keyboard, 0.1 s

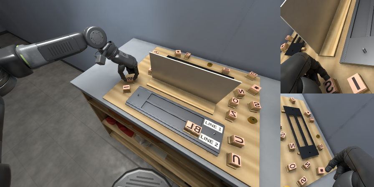R 435 164 193, 0 100 0, -6 0 100, 25, tips 15 19 125, 15 74 125, 6 43 74, -10 40 66, -22 39 60. L -56 374 399, 0 100 -1, -99 0 -16, 15, tips 15 -26 124, 15 -67 125, 6 -44 72, -10 -40 64, -21 -39 58. Base. Head 7 42. Camera 1271, -1 77 63, 100 2 0

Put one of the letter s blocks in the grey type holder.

L> x15 thumb 1 -3 0 index 1 2 0 middle 0 0 -1 ring 0 0 -1 little 1 -1 -1
